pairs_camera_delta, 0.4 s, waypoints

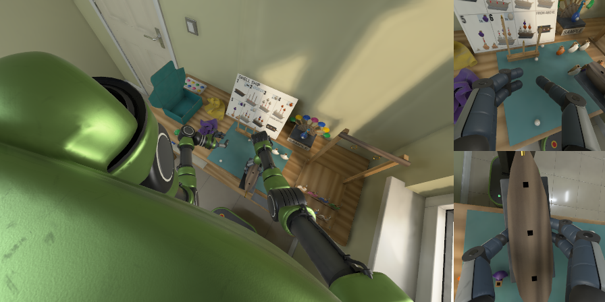R 149 127 931, -33 68 66, -90 -43 -2, 49, tips 0 -32 145, 12 35 146, -12 32 147. L -13 -71 948, 65 -19 73, 60 72 -35, 21, tips 0 19 145, 12 -18 147, -12 -18 147. Base. Camera 1780, 0 -44 -90

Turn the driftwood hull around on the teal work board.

R: position x=+3 y=-6 z=+4 rotation rx=-0.4 ry=-10.4 rz=-31.8 grip=-15 thumb thumb_x=+0 thumb_y=+27 thumb_z=-9 index index_x=+0 index_y=-22 index_z=-5 middle middle_x=+0 middle_y=-22 middle_z=-6 | L: position x=+0 y=+0 z=+0 grip=+1 thumb thumb_x=+0 thumb_y=+0 thumb_z=+0 index index_x=+0 index_y=+0 index_z=+0 middle middle_x=+0 middle_y=+0 middle_z=+0 | base forward=+0 left=+0 turn_left=+0.0
